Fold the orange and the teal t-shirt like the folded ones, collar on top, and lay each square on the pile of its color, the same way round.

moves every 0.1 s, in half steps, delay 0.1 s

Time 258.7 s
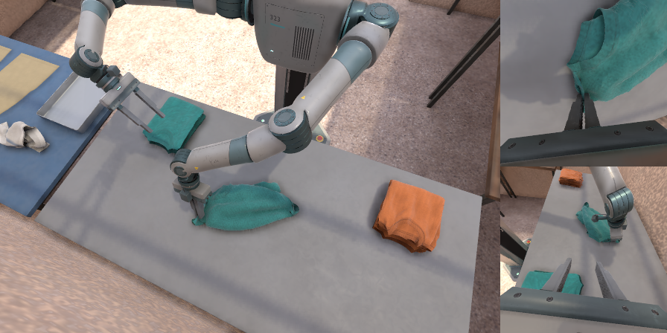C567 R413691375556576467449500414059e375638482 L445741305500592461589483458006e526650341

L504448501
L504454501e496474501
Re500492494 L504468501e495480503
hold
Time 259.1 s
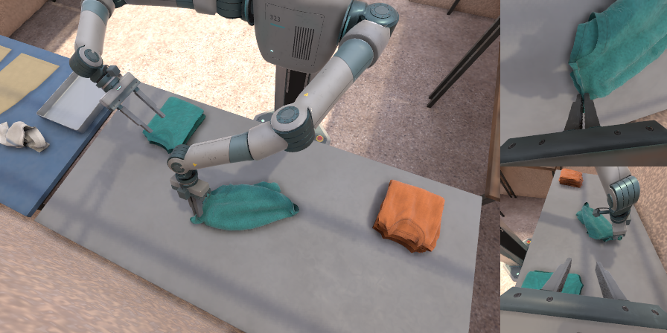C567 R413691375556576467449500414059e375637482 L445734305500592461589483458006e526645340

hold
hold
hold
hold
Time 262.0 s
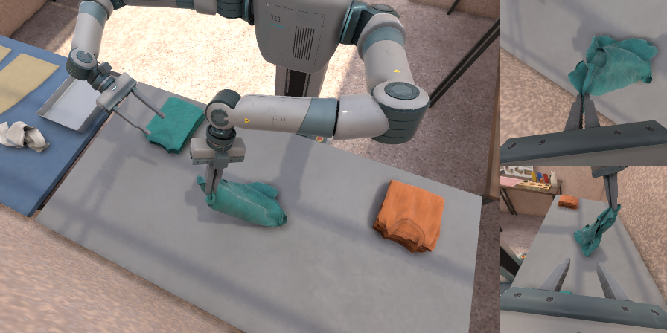C567 R418682367567562459450497413065e375637480 L469674307472588461588539525006e574609325

R507486492 L545428498504476518500e554470503
R509486492496500494500 L544430500504478518500e554474503
R509486492 L542430499504478518500e551476504
R509486492496500494500 L542434501504478518500
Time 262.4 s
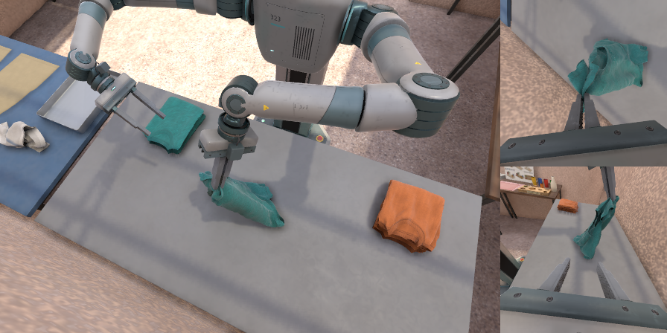C567 R418680365569560458450497414065e375637479 L476663307468586460580547536006e584604326

R509486492 L542434501504478518500
R509486492496500494500 L542438501504478518500
R509486492496500494500 L539438503504478518500
R509488492496500494500 L539440503506478519500
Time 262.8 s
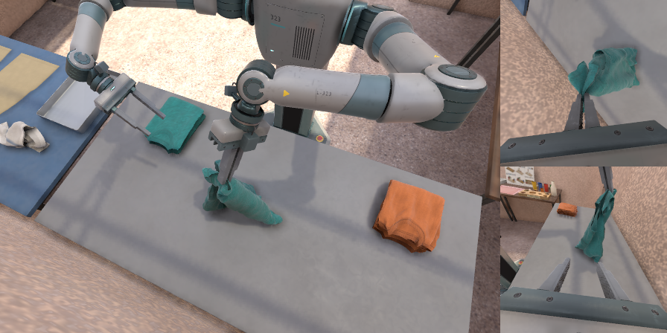C567 R419678364570557457450497414065e375638478 L482653307464583457570554547005e592601327

R507488492 L537442504506480519500
R507488492495500496500 L535442503506482519500
R507486492496500494500 L535444503505484516500
R509486492496500494500 L535444503505484516500e539484511
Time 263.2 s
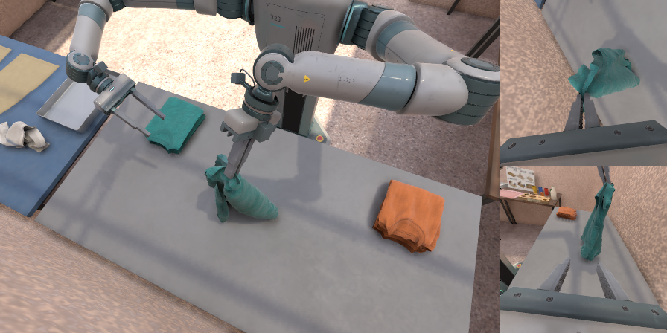C567 R420677362572554456450496414065e375638478 L487644307461581456559559555005e599599328

R507486492496500494503 L536446506507484517500e539484511
R507486492 L536446506507484517500e539486511
R509486492497500495500 L534446505507484517500e537488510
R509486492496500494500 L534448505507484517500
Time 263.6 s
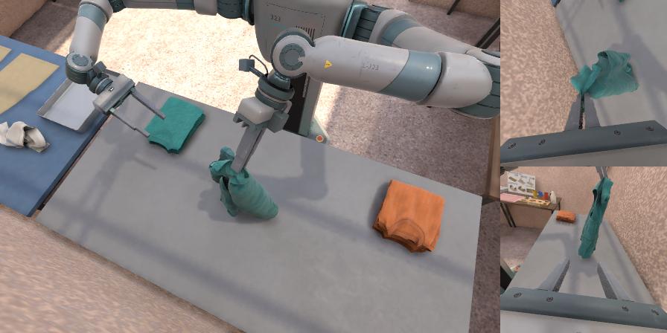C567 R421675361573551455450496414068e375638477 L492635308457578455548562562005e606596330

R509488492 L534448507505484516500
R508488494496500494500 L534450507505484516500
R509486492 L532450506505484516500
R509486492496500494500 L532452506507484517500
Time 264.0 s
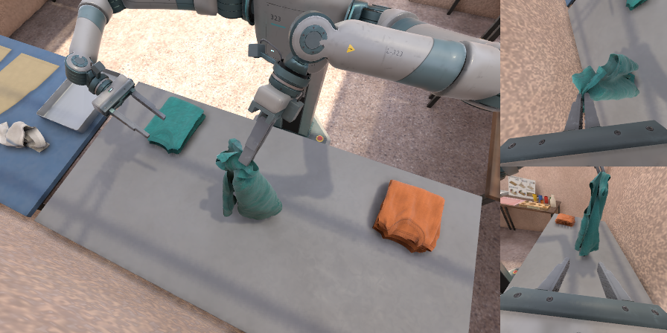C567 R422673360575548454450496414068e374638476 L497628308454576454537564568005e611595332

R509486492 L532452506507484517500
R509486492496500494500 L532454506507484517500
R509486492496500494500 L531454508507484517500
R507486492496500494500 L531454508507484517500
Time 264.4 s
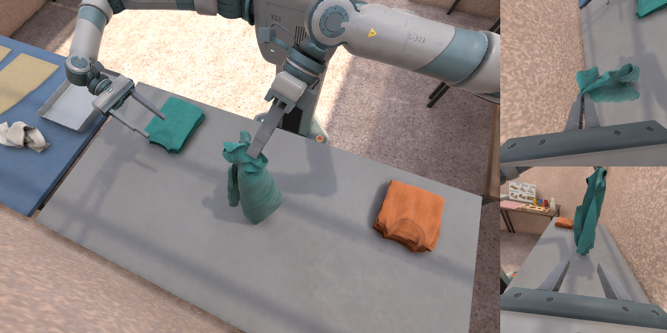C567 R423671358576545453450495414068e374639475 L501620309452573452524564573005e616594334

R507488492495500496500 L531456508505484516500
R507488492495500496500 L531458508505484516500e529490514
R509488492497500497500 L528460509505484516500
R508490496497500497500 L521470507
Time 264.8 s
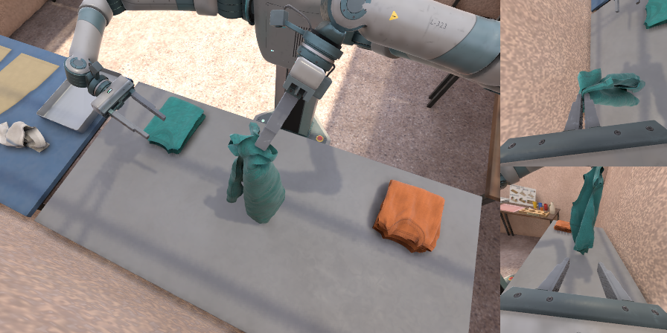C567 R423670357577542452450494414068e374639474 L506614310449570450512563577005e621592336

R505492497499500497500 L513482504
hold
R502496501
hold
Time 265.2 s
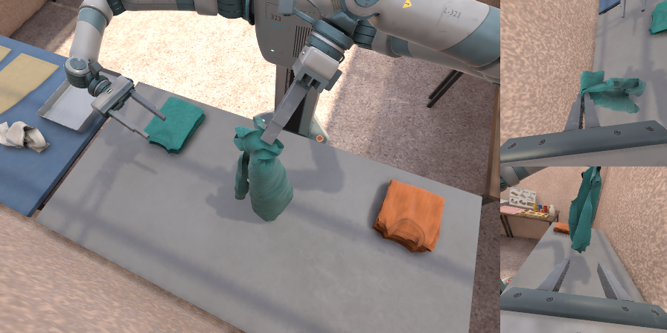C567 R424669356578540452449495414068e374639474 L507611311449569449507562578005e622592337

L504498501499500502500
hold
hold
hold
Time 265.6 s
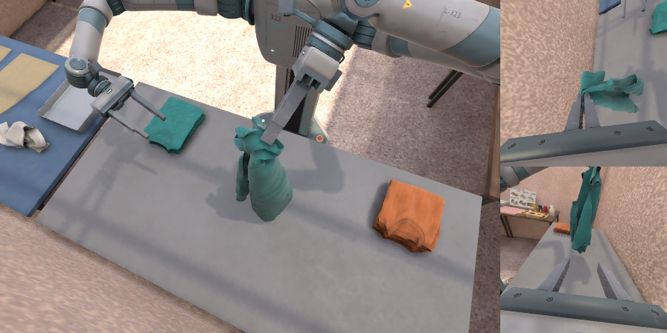C567 R424669356578540452449495414068e374639474 L507611311448569449507563578005e623592337

hold
hold
hold
hold
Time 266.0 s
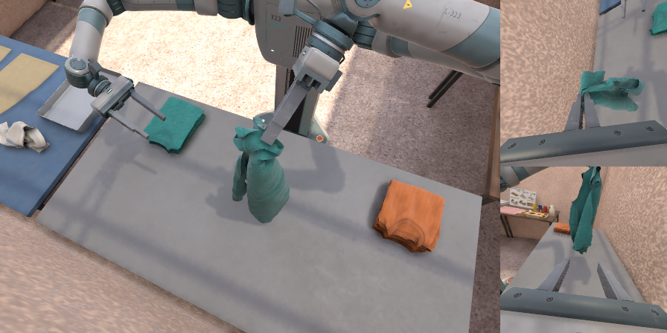C567 R424669356578540452449495414068e374639474 L507611311448569449506563578005e623592337

hold
hold
hold
hold
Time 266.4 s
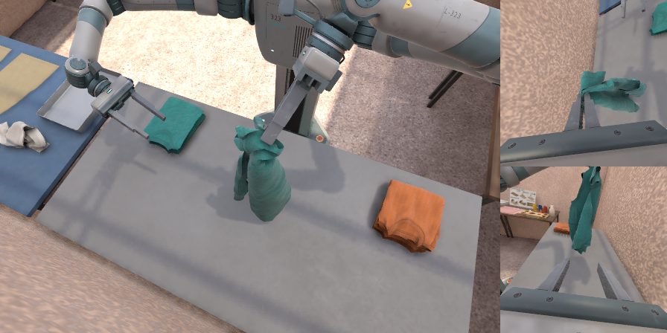C567 R424669356578540452449495414068e374639474 L507611311448569449507563578005e623592337

hold
hold
hold
hold
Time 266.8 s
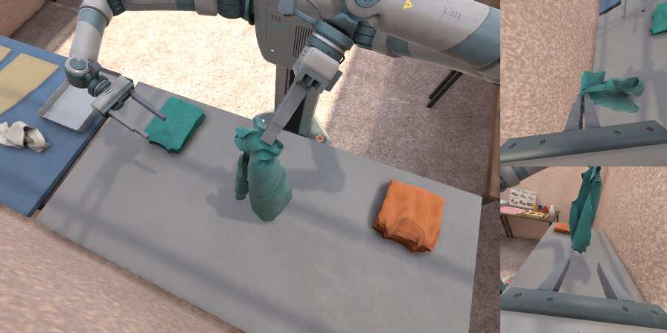C567 R424669356578540452449495414068e374639474 L507611311448569449507563578005e623592337

hold
hold
hold
hold
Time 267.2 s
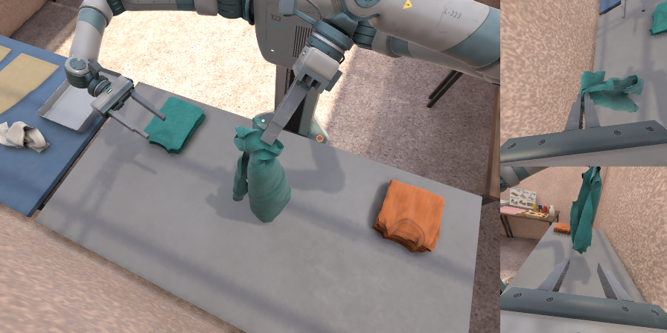C567 R424669356578540452449495414068e374639474 L507611311448569449507563578005e623592337

hold
hold
hold
hold
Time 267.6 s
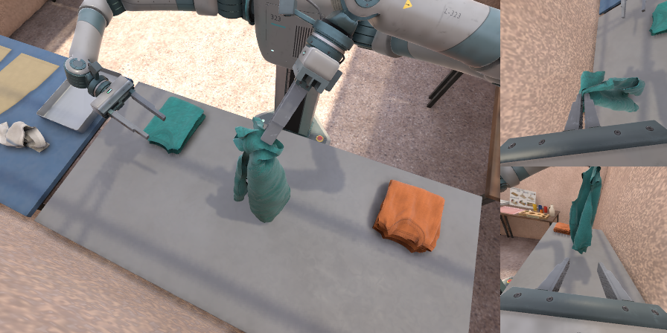C567 R424669356578540452449495414068e374639474 L507611311448569449507563578005e623592337

hold
hold
hold
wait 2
R515496492500504500500 L502498494500494500500
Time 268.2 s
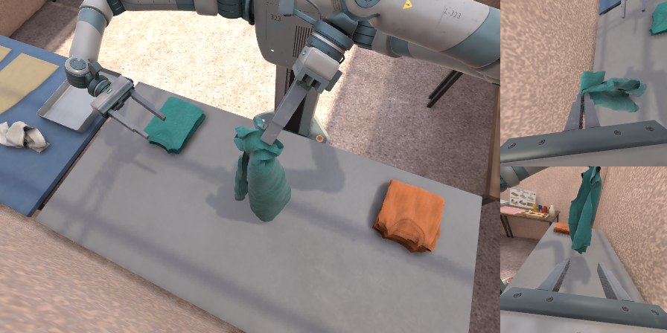C567 R424669356578540452449495414068e374639474 L507611311448569449507563578005e623592337

R527494484499506497503 L500498487500490500500
R538492475499510497500 L498498480500486500500
R541492472499510497500 L499498478500484500500
R543492472499512497500 L499498477499484502500
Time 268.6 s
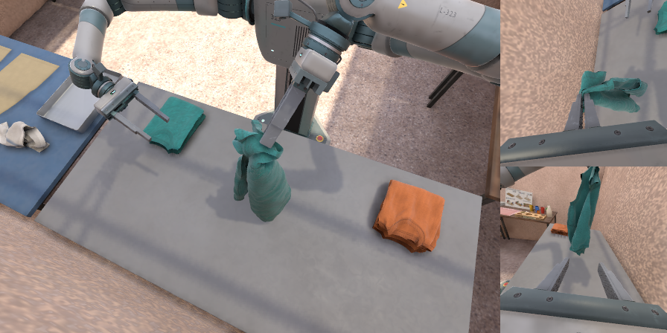C567 R428668353576539448446495416071e374639473 L507611308452569446502563578005e620591336

R543490472499512497500e499508483 L499498478499484502500
R543490472497512495500e500508481 L499496477499484502500
R543490472497510495500 L497496476500484500500
R544490470497510495500 L497498476500484500500
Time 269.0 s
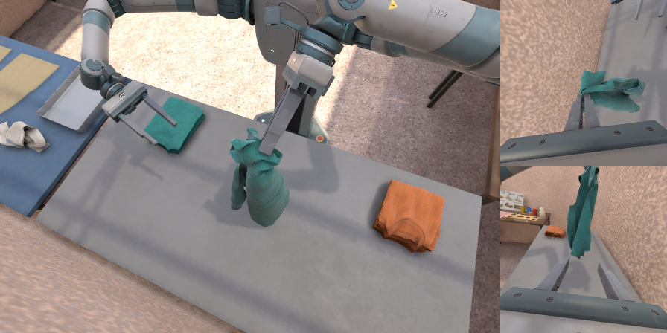C567 R434667348574537443441495420071e374640471 L506611304456569442495562578005e617589336

R544492470499510497500 L497498478500484500500
R543492472499512497500 L499498478500484500500
R541490472499512497500 L499498478499484502500
R543490472497512497500 L499496478497484501500
